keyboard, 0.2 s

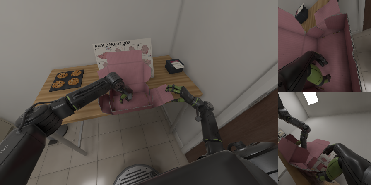R 187 487 429, -82 38 43, -34 -93 17, 69, tips 16 4 124, 24 85 125, 6 91 125, -10 41 66, -22 39 60. L -94 536 418, -29 95 -7, -66 -25 -71, 34, tips 15 -22 124, 24 -71 126, 6 -71 125, -10 -40 66, -21 -39 59. Base. Head -17 48. Camera 1421, 0 74 67, 100 0 0

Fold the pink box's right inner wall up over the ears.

R> a12 r23 w7 k1 q2 l3 x5 index 0 -3 0 middle 0 -3 0 L> z12
